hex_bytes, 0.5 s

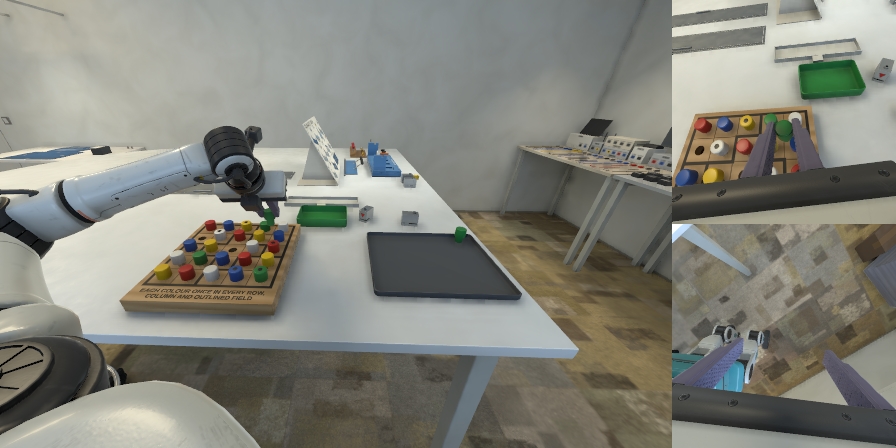R 422 101 -146, 0 100 0, 71 0 -70, 128. L -169 262 568, -3 71 71, 100 0 4, 26. Base. Head 45 28. Camera 376, 0 46 89, 100 0 0

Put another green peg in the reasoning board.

8008008008008008000008431088648DA80971DDE2800800800800800
